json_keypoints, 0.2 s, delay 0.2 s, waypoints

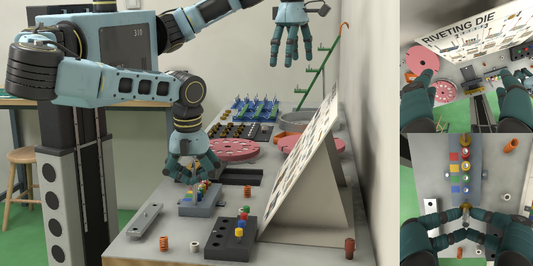R 397 -135 901, -4 12 -99, 94 34 0, 11, tips 19 -14 109, 19 13 109, -19 5 107, -19 -6 108. L 508 150 1150, 0 0 -100, 0 -100 0, 112, tips 19 66 131, 19 -66 131, -19 -66 131, -19 66 131. Base. Camera 1009 -1029 1302, -53 81 -25, 84 54 -4
{"right": {"points": [402.3, -149.2, 1020.3, 382.7, -140.1, 901.3, 411.3, -129.5, 901.2], "thumb": [18.6, -13.6, 108.6], "index": [18.6, 13.1, 108.7], "middle": [-18.6, 5.5, 107.5], "ring": [-18.6, -5.8, 107.8]}, "left": {"points": [508.4, 150.1, 1269.7, 508.2, 84.3, 1149.7, 508.2, 216.0, 1149.7], "thumb": [18.6, 66.1, 131.0], "index": [18.6, -66.1, 131.0], "middle": [-18.6, -66.1, 131.0], "ring": [-18.6, 66.1, 131.0]}, "base": [0.0, 0.0, 0.000]}

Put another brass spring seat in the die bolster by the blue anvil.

{"right": {"points": [407.4, -163.4, 976.4, 388.0, -137.1, 860.5, 406.7, -130.2, 860.6], "thumb": [18.6, -8.6, 105.5], "index": [18.6, 6.1, 104.3], "middle": [-18.6, -0.2, 103.6], "ring": [-18.6, -0.1, 103.8]}, "left": {"points": [508.2, 149.9, 1269.7, 508.2, 84.1, 1149.7, 508.1, 215.8, 1149.7]}, "base": [0.3, 0.9, -0.001]}
